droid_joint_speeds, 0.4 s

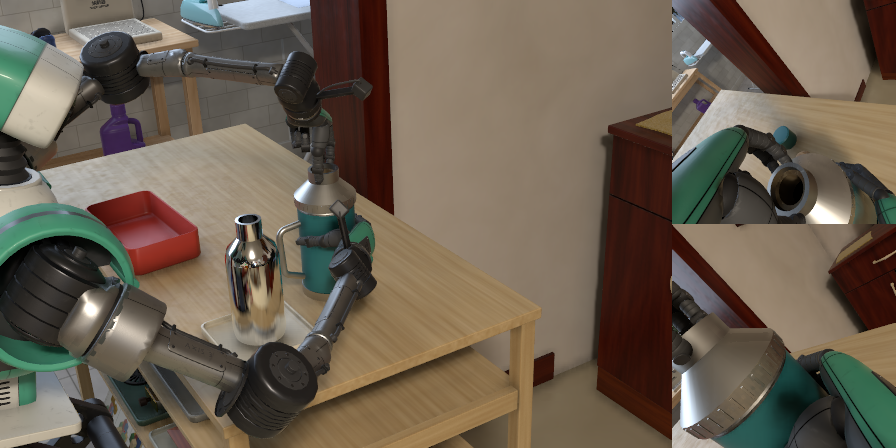R joints 58 22 -59 77 107 -21 24, 601 115 115, -16 97 -21, 99 16 1, 96, tips 16 -10 123, 22 106 124, 5 101 127, -12 101 123, -28 99 105. L joints 124 21 -105 80 78 -99 107, 599 116 235, 0 -1 -100, -60 -80 1, 46, tips 13 -16 124, 24 -78 125, 6 -77 125, -10 -42 56, -22 -42 51. Torso joints 208. Base. Camera -106 -1211 834, 43 79 -42, 86 -50 -6

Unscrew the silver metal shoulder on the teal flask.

[-0.01, 0.00, 0.00, 0.00, 0.00, 0.00, -0.01, 0.13, 0.000, 0.000, 0.000, 0.000, 0.000, 0.000, 0.000, 0.000, 0.000, 0.000, 0.000, 0.000, 0.000, 0.000, 0.000, -0.08, -0.48, -0.13, -0.82, 0.36, -0.49, 0.74, 0.66, -0.010, 0.065, 0.016, 0.004, -0.030, 0.005, 0.000, -0.031, 0.008, 0.000, 0.000, 0.000, 0.000, 0.000, 0.000, 0.002, 0.000, 0.000, 0.000]
